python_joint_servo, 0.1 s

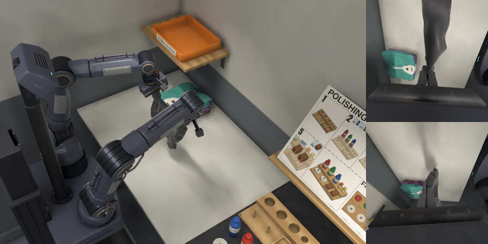R joints -2 8 9 78 1 81 101, 462 -175 306, 21 41 -89, -98 9 -19, 2. L joints 110 -32 128 76 1 79 -69, 463 36 261, 21 0 -98, -98 0 -21, 2. Torso joints 399. Base. Camera -160 -1043 1404, 40 57 -72, 83 -55 3
right.servo_j([-0.037, 0.143, 0.157, 1.363, 0.019, 1.413, 1.767])
right.gripper.move(0.002)
left.servo_j([1.924, -0.552, 2.233, 1.332, 0.022, 1.380, -1.205])
left.gripper.move(0.002)
torso.move(0.399)
base.move(0.000, 0.000, 0.000)

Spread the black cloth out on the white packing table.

right.servo_j([-0.040, 0.146, 0.159, 1.361, 0.017, 1.413, 1.772])
right.gripper.move(0.005)
left.gripper.move(0.005)
